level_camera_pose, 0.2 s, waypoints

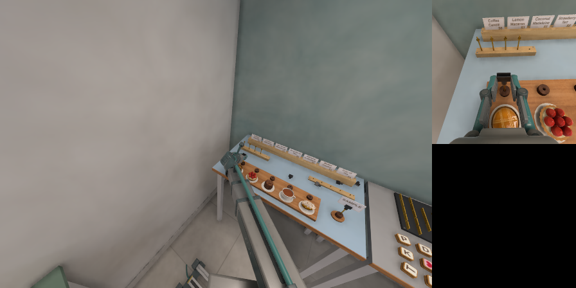R 190 688 734, 53 52 67, 79 -1 -62, 25. Base. Camera 794, 0 62 78, 100 0 0
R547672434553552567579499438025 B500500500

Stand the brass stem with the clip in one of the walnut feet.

R547672434552552568579500439038
